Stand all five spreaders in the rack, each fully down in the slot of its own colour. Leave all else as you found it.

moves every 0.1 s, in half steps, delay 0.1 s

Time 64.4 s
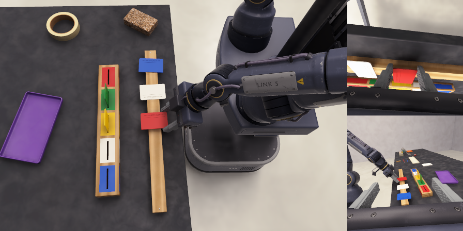C567 R486633420499507400400503502110e556592477 L503681325447585493509498400049e593582310

L470442529453562518500
L464454532443570520500
L463464537438572520500
L463470537432570518500
L463474537429568518500
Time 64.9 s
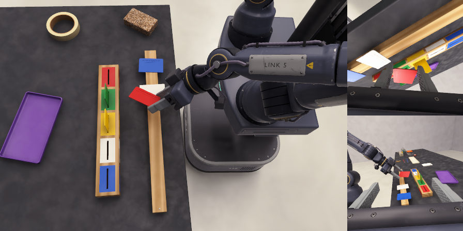C567 R486633420499507400400503502110e556592477 L495668333432573492461455420049e595583310

L461476535427562517500
L461480535424560514500
L462480538421558511500
L463484537421556509500
L463488537420554507500
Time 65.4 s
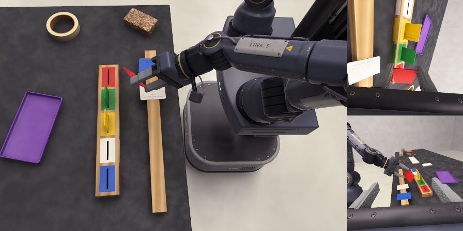C567 R486633420499507400400503502110e556592477 L485662343419557491443418498049e582583308

L460490537417554505500
L459492538415552501500
L457496537415550498500
L456500536417548495500
L453506533420548492500
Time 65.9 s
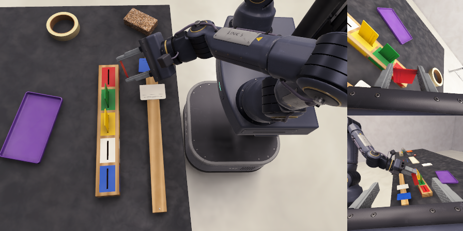C567 R486633420499507400400503502110e556592477 L473660353414550492464449578049e564585308

L452512528433542489500
L456518517453530491500
L465516510471518494500
L478514504
L492506501497502500500
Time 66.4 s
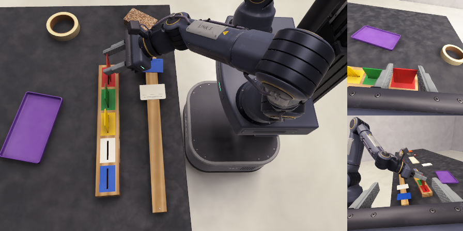C567 R486633420499507400400503502110e556592477 L461664359415553493491499600049e551588312

L498502499
hold
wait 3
L503498500502500501500
L503502500
L503506500
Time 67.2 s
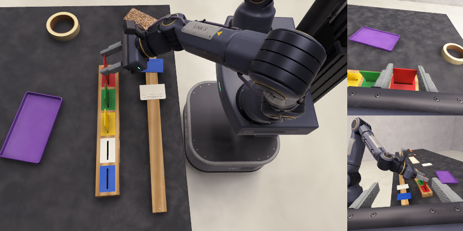C567 R486633420499507400400503502110e556592477 L460665359415553493492500600049e549589313

L501508498
L501508498
L503510500
L503510500
L501510498
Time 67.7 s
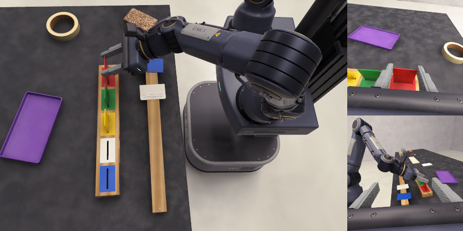C567 R486633420499507400400503502110e556592477 L460667359415552493492500600049e547590313

L501510498
L501510498
L503510500
L503510500
L501510498
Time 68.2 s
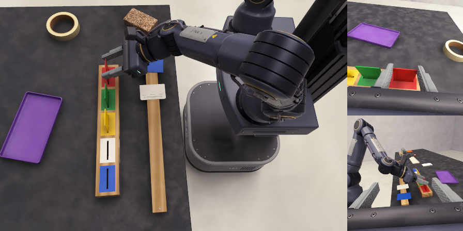C567 R486633420499507400400503502110e556592477 L460670359415552493492500600049e545591313

L501508498
L501498498
hold
hold
hold
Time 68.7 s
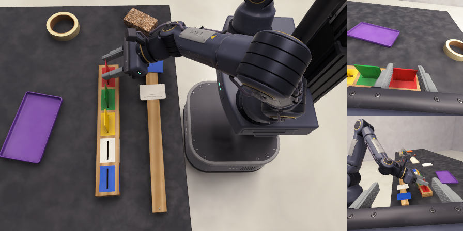C567 R486634420499507400400503502110e556592477 L460671359415552493492500600049e545591313

hold
hold
L503498500500500500512
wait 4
L501500498
hold
hold
L503498500
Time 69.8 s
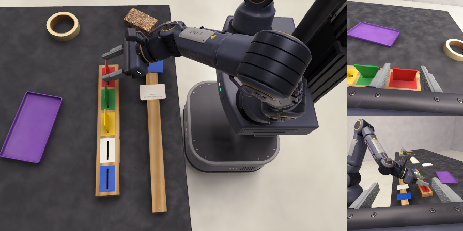C567 R486633420499507400400503502110e556592477 L460671359415552493492500600061e545591313

L508492499
L518486500503498500500
L540476500516490500500
L558470497531480498511
L563474494552466495500
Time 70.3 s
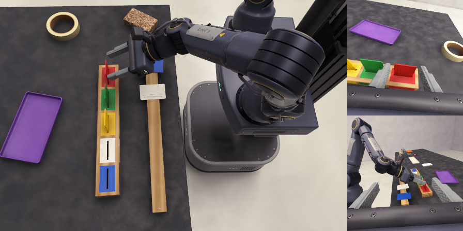C567 R486633420499507400400503502110e556592477 L465668359416553493487492599061e549589313

L562484490567454492500
L554494489575448493500
L549498489575444493500
L547502488576440492500
L546502487574438490500
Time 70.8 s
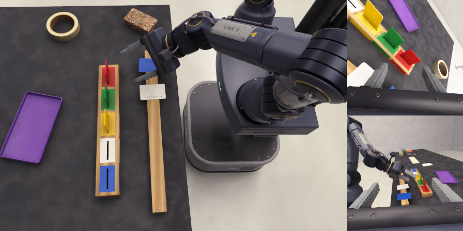C567 R486633420499507400400503502110e556592477 L480665357422562493447441561072e564585310

L543504487570438492500
L542506488570434492500
L539508489567434492500
L540510487567432492500
L539510486565430492500
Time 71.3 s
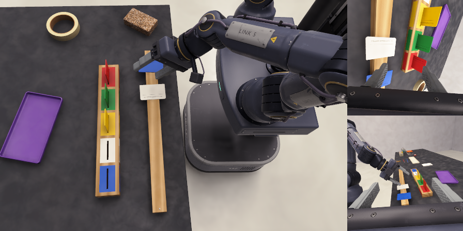C567 R486633420499507400400503502110e556592477 L491667354431572493431432478072e575583308

L537510487563428491500
L537512487562426490500
L537514487560424491500
L535516488555428492500
L532518488549430492500
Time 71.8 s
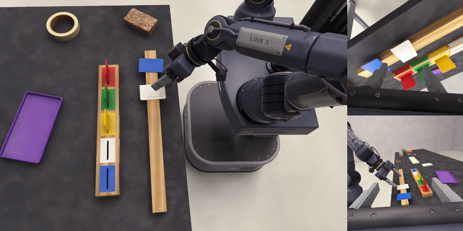C567 R487633420499507400400503502110e556592477 L500670351441581494468470410072e583583308

L528518489541438493500
L522520493534450495500
L514518496521470497500
L508514497510486498500
L504508498
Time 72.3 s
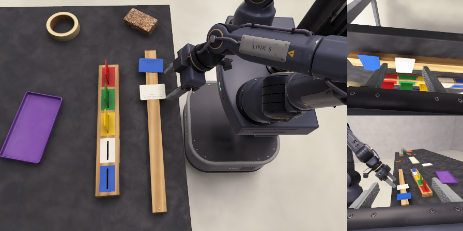C567 R486633420499507400400503502110e556592477 L506675349448585495509499400072e585583308

hold
hold
hold
L500504500
L497512500
L493522499
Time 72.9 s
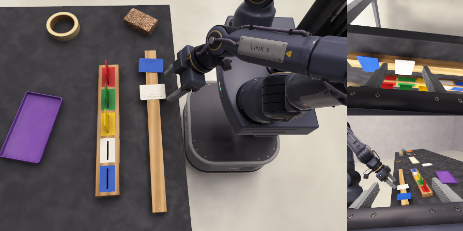C567 R487633420499507400400503502110e556592477 L506677349448585495510500401072e584583308

L490530499500502503489
L489528498
L490522499
L496516499
L498510499
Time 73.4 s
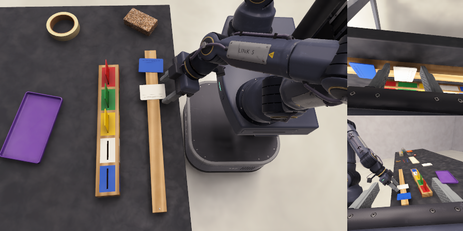C567 R486633420499507400400503502110e556592477 L503683349447585495509500400061e575583308

hold
hold
hold
L501498498500500500482
hold
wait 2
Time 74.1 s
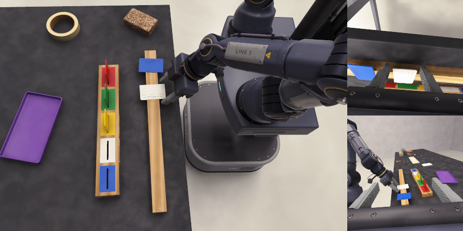C567 R487633420499507400400503502110e556592477 L502684349448585495509500400061e574583308

hold
hold
hold
hold
L502500501500500500493
L502500501500500500504
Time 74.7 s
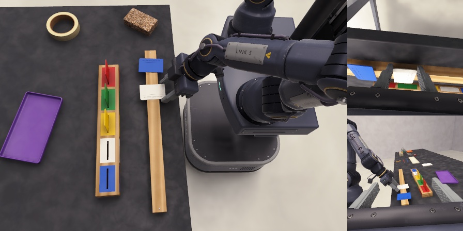C567 R486633420499507400400503502110e556592477 L502684349448585495509500400049e574583308

hold
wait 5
L501490498
L501478498503496500500
L498456490516486500500
L492440482528472501500
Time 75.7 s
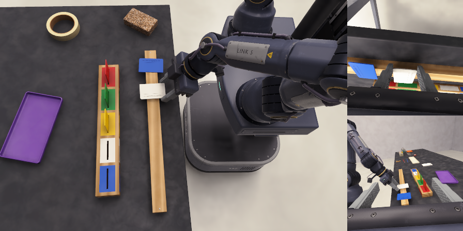C567 R486633420499507400400503502110e556592477 L502682349448585495510501401049e576583308

L484442473545454499500
L479454466558438497500
L474462459565428495500
L474470457565426492500
L474476457564424490500
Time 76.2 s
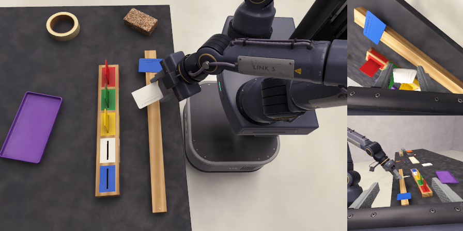C567 R486633420499507400400503502110e556592477 L498669341448585508552539424049e591583309

L474480457560424488500
L471482454559422490500
L471484454556424490500
L471486451556422493500
L467488450558420494500
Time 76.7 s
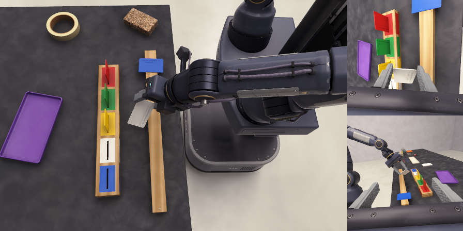C567 R486633420499507400400503502110e556592477 L490664329447582519584554503049e591582310

L464488450557420499500
L462490449556420503500
L461492448555420510500
L459494446552424516500
L464496453542436518500
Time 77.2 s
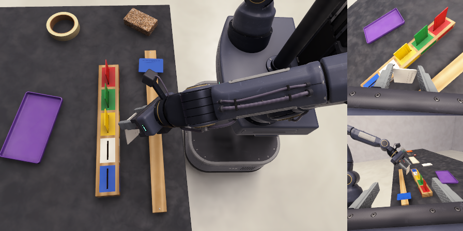C567 R487633420499507400400503502110e556592477 L480662316433572516551530580049e588582309

L470498464530452518500
L471500470525458517500
L475502473519466514500
L483504483511480509500e483506486
L491504489505490507500e489508480
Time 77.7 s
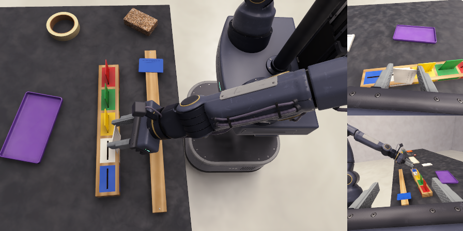C567 R486633420499507400400503502110e556592477 L471662306419559500506507600049e583583307

L491504489505490507500e490510475
L488502492506490508500
L490504494506492505500
L490502494505494504500
L490502494503492505500
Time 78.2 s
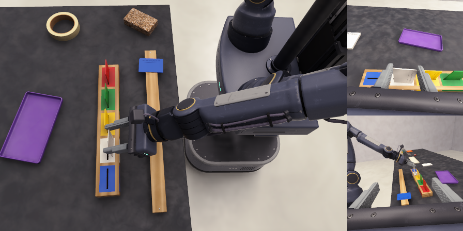C567 R486633420499507400400503502110e556592477 L468663303416554496496502600049e580585302

L490504494502494504500
L490508496
L493506499
hold
hold
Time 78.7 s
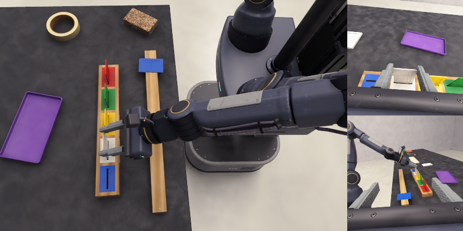C567 R486633420499507400400503502110e556592477 L465665302415553494493500600049e577587299

hold
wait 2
L501500498500498500500
hold
L503504500
L503508500
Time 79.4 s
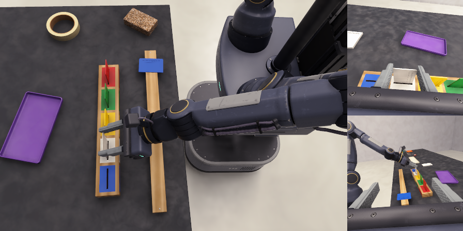C567 R486633420499507400400503502110e556592477 L464665302415553493492500600049e576587299

L503510500
L502510501
L502510501
L503510500
L501510498
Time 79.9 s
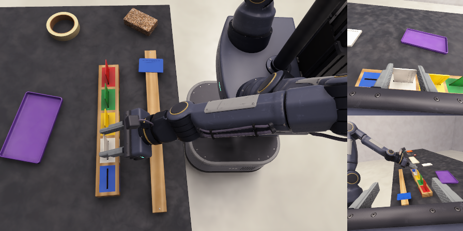C567 R486633420499507400400503502110e556592477 L464668302415553493492500600049e575588297

L501510498
L502510501
L502510501
L503508500
L503498500
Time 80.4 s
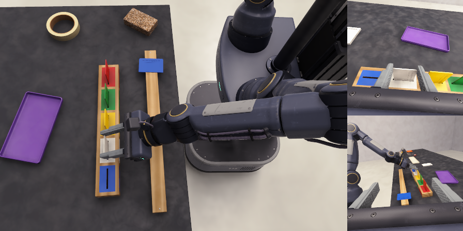C567 R487633420499507400400503502110e556592477 L464671302415552493492500600049e573590294

hold
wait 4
L501498498500500500512
hold
hold
hold
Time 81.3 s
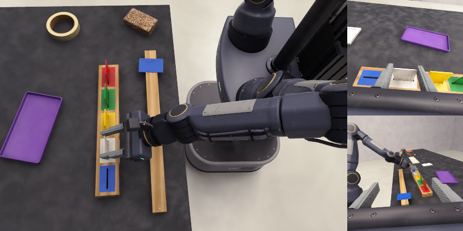C567 R486633420499507400400503502110e556592477 L464671302415553493492500600049e574590294

hold
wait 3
L510494501
L519488503497502500500
L535476514487508502500
L550470527475516502511
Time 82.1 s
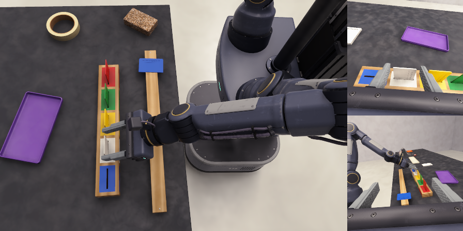C567 R486633420499507400400503502110e556592477 L466669302415553493492501600061e575589296

L556472546452528501500
L553480559435540499500
L544488565428544498500
L539494562427544495500
L537500564426546491500e522486554
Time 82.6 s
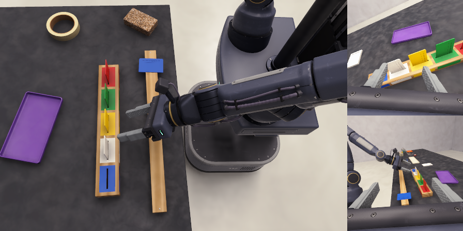C567 R487633420499507400400503502110e556592477 L478664315413549493519545588072e587582311

L536502565424546490500e521484574
L533504566427546487500e521486592
L532506567428548485500e525490606
L532506564429550484500
L530508563431552482500
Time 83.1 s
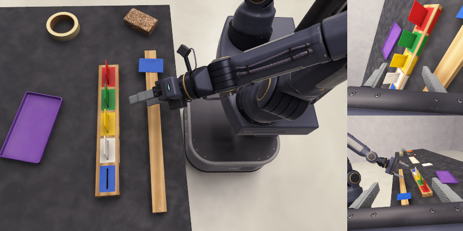C567 R486633420499507400400503502110e556592477 L487664332416554495551582526072e593578332

L530510566432554481500
L529510562436554479500
L529510562437556478500
L530512563439558476500
L530514563442562476500
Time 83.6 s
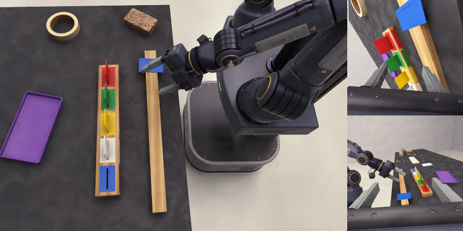C567 R486633420499507400400503502110e556592477 L495667349425566497558564449072e601581353

L527516560444564476500
L528516559447564476500
L527518555454560476500
L522518545464552480500
L515518534473542485500
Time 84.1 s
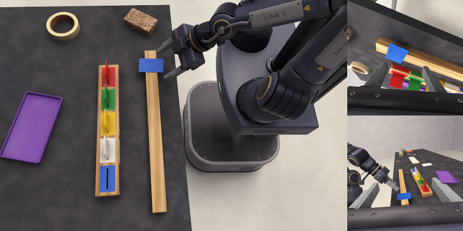C567 R487633420499507400400503502110e556592477 L502672366440580498522514404072e600581353

L510516522485526490500
L508514509494512495500
L504508501
L503502500
hold
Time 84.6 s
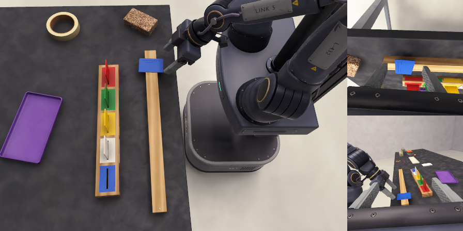C567 R486633420499507400400503502110e556592477 L504676371447585499502500400072e595580352

hold
L498504499
L496512499
L491522498
L489528498500502500489
L489528498
